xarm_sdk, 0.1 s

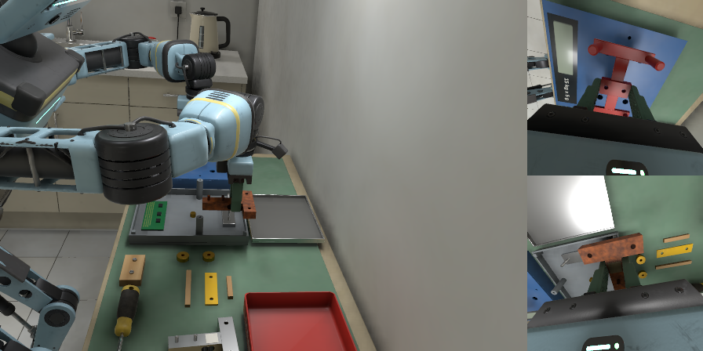R 564 -95 918, 0 1 -100, 0 -100 -1, 25. L 482 271 916, 1 0 -100, 100 -1 1, 50. Base. Camera 465 -927 1393, 16 89 -43, 99 -14 9
right.set_servo_cartesian([563.5, -95.4, 918.1, -179.5, -0.1, 0.1])
right.set_gripper_position(191)
left.set_servo_cartesian([482.4, 271.0, 916.3, 179.6, 0.1, 89.2])
left.set_gripper_position(384)
base.move(0.0, 0.0, 0.0)

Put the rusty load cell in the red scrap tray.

right.set_servo_cartesian([578.9, -144.1, 919.2, -179.6, -0.2, 0.1])
right.set_gripper_position(1)
left.set_servo_cartesian([482.0, 271.2, 916.8, 179.6, 0.0, 89.2])
left.set_gripper_position(307)
base.move(0.1, 0.2, 0.0)
